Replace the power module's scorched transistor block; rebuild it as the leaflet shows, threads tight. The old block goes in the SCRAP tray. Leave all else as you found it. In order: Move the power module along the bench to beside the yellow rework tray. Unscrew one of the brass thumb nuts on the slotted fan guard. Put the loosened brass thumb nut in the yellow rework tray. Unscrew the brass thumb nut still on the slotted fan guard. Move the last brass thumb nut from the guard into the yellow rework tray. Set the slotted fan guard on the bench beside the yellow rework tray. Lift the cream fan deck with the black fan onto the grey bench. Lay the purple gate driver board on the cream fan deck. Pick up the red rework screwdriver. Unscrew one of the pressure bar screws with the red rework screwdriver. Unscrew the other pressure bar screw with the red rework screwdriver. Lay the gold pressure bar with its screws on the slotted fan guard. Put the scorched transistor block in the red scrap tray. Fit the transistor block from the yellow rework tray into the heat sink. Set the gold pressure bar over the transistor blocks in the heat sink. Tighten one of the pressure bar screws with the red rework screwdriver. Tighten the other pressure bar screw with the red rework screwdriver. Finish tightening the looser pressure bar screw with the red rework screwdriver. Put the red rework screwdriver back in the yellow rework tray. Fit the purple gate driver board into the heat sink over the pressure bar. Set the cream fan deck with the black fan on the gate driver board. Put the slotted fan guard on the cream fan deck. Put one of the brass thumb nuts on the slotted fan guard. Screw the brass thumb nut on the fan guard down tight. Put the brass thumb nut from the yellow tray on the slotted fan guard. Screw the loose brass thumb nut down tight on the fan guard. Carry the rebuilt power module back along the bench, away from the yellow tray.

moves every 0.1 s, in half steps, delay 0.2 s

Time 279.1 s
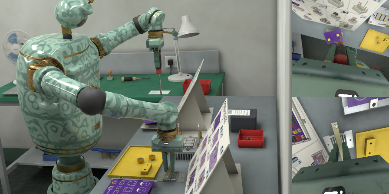C516 R507674620500600500402500522013e450593585 L504606742500600500479500402029e485566810

R503406510
R509412525
R520422546
R531442573500498500500
R539466594
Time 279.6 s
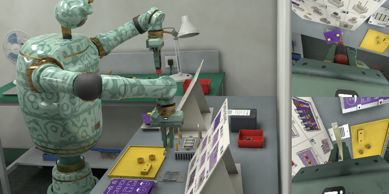C516 R509651623500600500402500522013e449581583 L504605742500600500479500402029e485566810

R547484609500498500500
R548494613500498500500
R548498615500496498500
R548498615
R545504609502498498500
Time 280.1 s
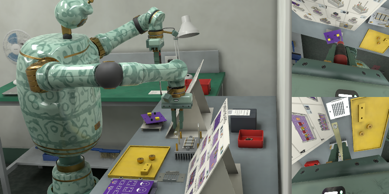C516 R520644649499600500402499520013e463578601 L504606742500600500479500402029e485566810

R540516598
R529540571500498498500
R514566535
R503580506
R500576496
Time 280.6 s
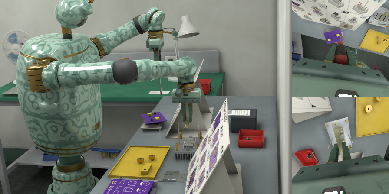C516 R529650673499600499402499518013e474582626 L504606742500600500479500402029e485566810

R500562496
R498544498
R498526500
hold
hold
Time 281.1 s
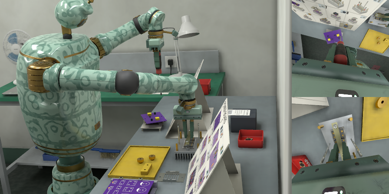C516 R530666673500600500402500518013e474593630 L504606742500600500479500402029e485566810

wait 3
R500502498
R500506498
R498508500
R498506500
R500504500
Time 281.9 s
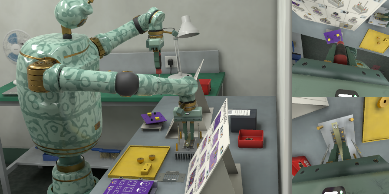C516 R530668673500600500402500518013e474594630 L504606742500600500479500402029e485566810

R500504500
hold
R498502500500500500512
hold
hold
